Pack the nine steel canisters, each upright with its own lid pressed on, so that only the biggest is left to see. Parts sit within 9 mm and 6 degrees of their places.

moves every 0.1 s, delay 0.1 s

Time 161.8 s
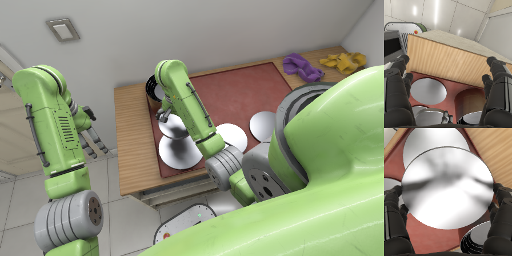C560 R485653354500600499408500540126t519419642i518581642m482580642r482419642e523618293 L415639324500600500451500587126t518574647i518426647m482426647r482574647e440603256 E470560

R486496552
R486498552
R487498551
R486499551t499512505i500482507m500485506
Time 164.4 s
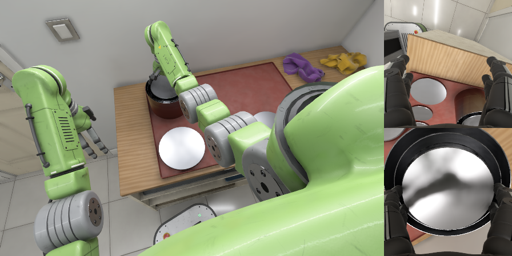C560 R472659400500600501408500540126t518419643i518581642m482581642r482419642e507604331 L415639323500600500451500587126t518574647i518426647m482426647r482574647e440603255 E470560

hold
R501498498
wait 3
Rt500506502i500491504m500492503r500509504
Rt500499500i500500501m500500501r500500501
Rt500499499i500501499m500501499r500499499
Rt500498499i500501499m500501499r500499499
Rt500498498i500501498m500502498r500498498
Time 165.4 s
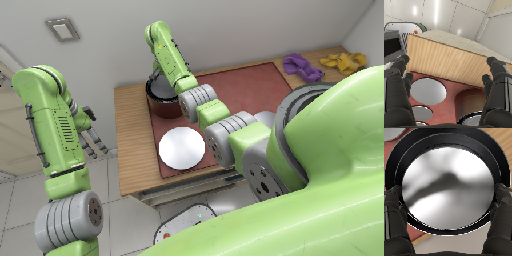C560 R472658400500600501408500540126t519418642i518583642m482583642r482417642e507605331 L415639323500600500451500587126t518574647i518426647m482426647r482574647e440603255 E470560

Rt500498498i500502498m500503498r500497498
Rt500495496i500505496m500505496r500495496
Rm500504497
Rr500497498
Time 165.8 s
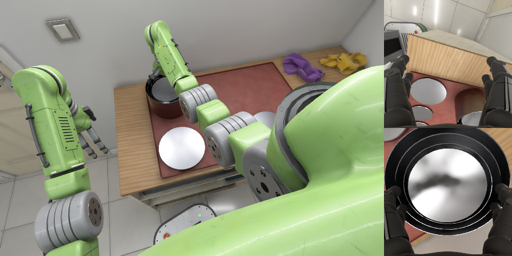C560 R472658400500600501408500540126t519415639i518585639m482586639r482415640e507605331 L415639323500600500451500587126t518574647i518426647m482426647r482574647e440603255 E470560

hold
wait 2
R500496498t500504504i500496504m500495504r500505504
R500492498t500510507i500490507m500490507r500511507
R501492498t500511508i500488508m500488508r500513508
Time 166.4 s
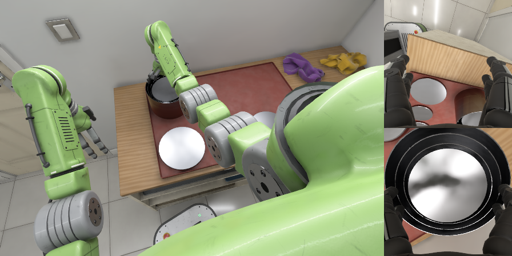C560 R472657400500600501408500540126t519414639i518587639m482586639r482414639e507604331 L415639323500600500451500587126t518574647i518426647m482426647r482574647e440603255 E470560

R501494498t500511506i500487506m500487506r500513506
R500496499t500509503i500487503m500487503r500512503
R500497499t500508502i500489502m500488502r500510502
Rt500505500m500494500r500506500
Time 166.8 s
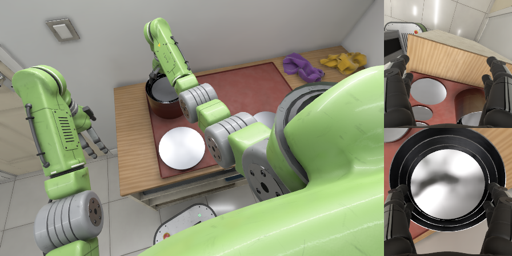C560 R472656400500600501408500540126t519428647i518570646m482569647r482430646e507604331 L415639323500600500451500587126t518574647i518426647m482426647r482574647e440603255 E470560

Rt500504500i500494500m500495500r500505500
Rt500503500i500496500r500504500
Rt500503500
Rt500503500
